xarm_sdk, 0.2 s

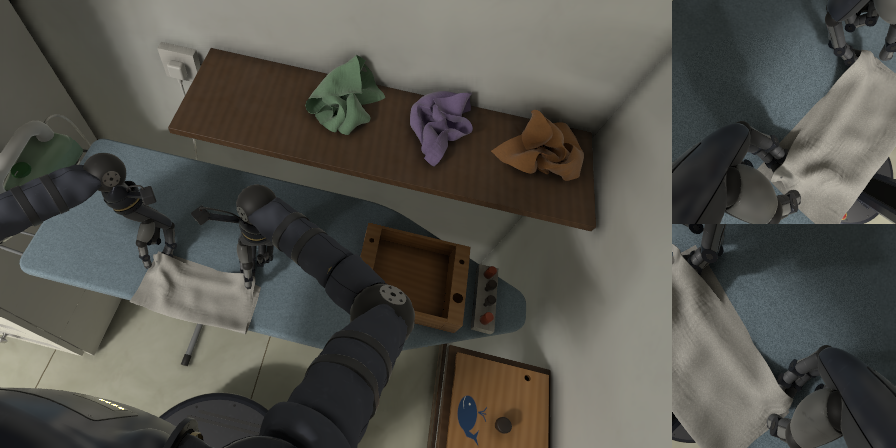R 433 -51 910, -69 -14 -72, 66 29 -69, 20, tips 15 30 124, 24 63 126, 7 66 126, -10 40 66, -22 39 59. L 425 154 910, -74 -9 -67, -63 43 64, 20, tips 15 -30 124, 24 -64 125, 6 -65 126, -10 -40 66, -21 -39 60. Base. Camera 120 -253 1833, 47 5 -88, 22 -97 7
right.set_servo_cartesian([433.2, -51.2, 909.7, -136.0, -6.2, 107.8])
right.set_gripper_position(176)
right.move_thumb(14.8, 30.1, 124.3)
right.move_index(23.5, 63.4, 125.6)
right.move_middle(6.8, 66.4, 126.3)
right.move_ring(-9.9, 40.4, 66.0)
right.move_little(-21.7, 39.0, 59.5)
left.set_servo_cartesian([425.1, 154.3, 909.8, 136.1, -21.9, -104.6])
left.set_gripper_position(173)
left.move_thumb(14.6, -30.0, 124.0)
left.move_index(23.7, -63.6, 125.2)
left.move_middle(6.3, -65.4, 126.2)
left.move_ring(-9.9, -40.4, 66.3)
left.move_little(-21.4, -38.8, 59.7)
base.move(0.0, 0.0, 0.0)

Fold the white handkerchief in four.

right.set_servo_cartesian([449.2, -54.9, 919.3, -137.8, -7.6, 108.0])
right.set_gripper_position(170)
right.move_thumb(14.8, 30.2, 124.3)
right.move_index(23.2, 63.7, 125.6)
right.move_middle(6.8, 64.4, 125.3)
right.move_ring(-9.9, 40.4, 65.8)
right.move_little(-21.6, 38.9, 59.5)
left.set_servo_cartesian([441.1, 159.3, 915.6, 136.2, -22.0, -104.6])
left.set_gripper_position(180)
left.move_thumb(14.6, -30.1, 124.0)
left.move_index(23.6, -63.5, 125.2)
left.move_middle(6.2, -67.4, 126.7)
left.move_ring(-10.0, -40.3, 65.7)
left.move_little(-21.0, -39.3, 59.4)
